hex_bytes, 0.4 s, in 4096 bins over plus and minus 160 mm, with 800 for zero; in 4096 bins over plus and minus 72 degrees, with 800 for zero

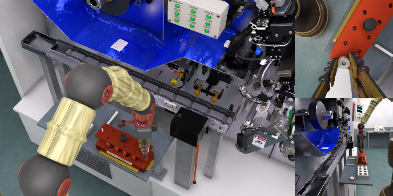R -39 1310 819, -1 100 -1, -6 1 100, 27. Base. Camera 1428, -2 78 63, 100 2 0

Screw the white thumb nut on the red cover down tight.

80480A80380A805DBBFFF800800800
